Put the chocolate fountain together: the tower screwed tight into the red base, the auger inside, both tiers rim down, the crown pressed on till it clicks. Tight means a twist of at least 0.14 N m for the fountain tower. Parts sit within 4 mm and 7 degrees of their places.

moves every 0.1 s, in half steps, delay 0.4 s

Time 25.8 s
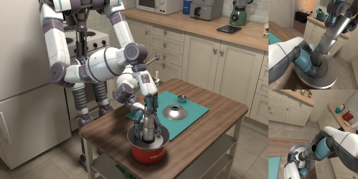C529 R511665498503600506504506400032t524529655i531582655m506581654e410652559 L514704503503564423400501496042t524485654i523397655m508446589e495677658

Rm498505501 Lt498505500m500499499
Rt498507499 Lt498505500i498494500m500500502
Rm500499500 Lm500500504
R497504498t499504499i500498499 Li498495499m500500504
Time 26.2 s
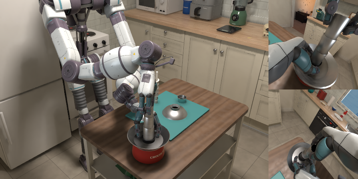C529 R511665497504600504462505408033t523528655i530581654m506582655e421650564 L514704503503564423400500496045t524487654i523398655m509446584e495677658

R497506498t500501500i500499500m500499500 Lt498502499m500500503
Rt500499500i500501500m500501500 Lt498502499m500500503
R498506499m500502500
Rt499500500i500501500m500503500 Lt498502500m500500502
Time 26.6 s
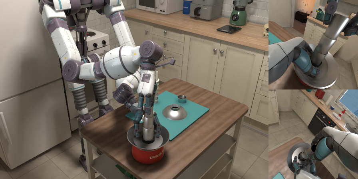C529 R510665497504600504461505408035t523527655i530581654m505584655e422650564 L513704503503564423400500496050t524491654i523395655m509446587e495677658

Rt499500500i500502500
R501502498499492502500t499497499i500505500m500505500
R501500498499480502500t499495498i500508500m500507499 Lm500500501
R501500498500454500500t498498498e455506481
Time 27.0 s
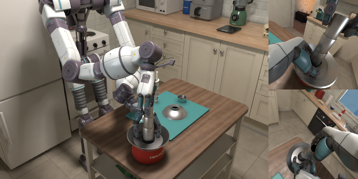C529 R510666497503600504461505408039t524525655i531582654m505585655e421651564 L513704503503564423400500496052t523492653i523393655m509446590e495677658

R504500498500420500500t498501499i499504500m501502500
R502500497500396500500t499503499m501499500
R503498499499388497500t500503500e407500467
R502498501500388496500t500502500m500499500 Li499498500
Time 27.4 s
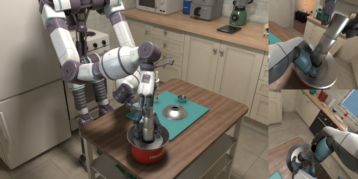C529 R510666497501600504478504403050t523521654i531590654m505592654e417651562 L513704503503564423400500496053t523493653i523393655m509446591e495677658

R502498501500392496500
R503496502500396496500
R503498502502400497500
R502500501502404497500
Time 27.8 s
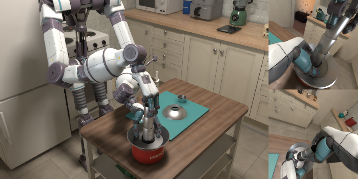C529 R511666497496600504554505416047t522524653i530591654m506591654e399651555 L513704503503564423400500496053t523493653i523392655m509446591e495677658

R502500501502406497500
R501498503501404498500e528444475
R502498504501404498500e534416465
R500498500502404501500
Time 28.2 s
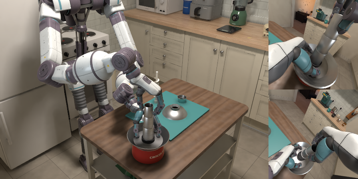C529 R511666498494600501597506476046t522524653i530591654m506591654e394645550 L513704503503564423400500496053t523493653i523392655m509446591e495677658

R497498498502402501500
R500502504502400501500
R501500503499402502500
R501498503499414502500
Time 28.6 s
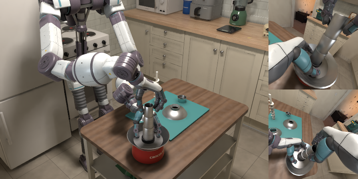C529 R510665498495600497589506546046t522525653i530591654m506591654e402630544 L513704503503564423400500496054t523493653i522392655m509446591e495676658

R499498502501432503500
R499498502500460504500
hold
hold
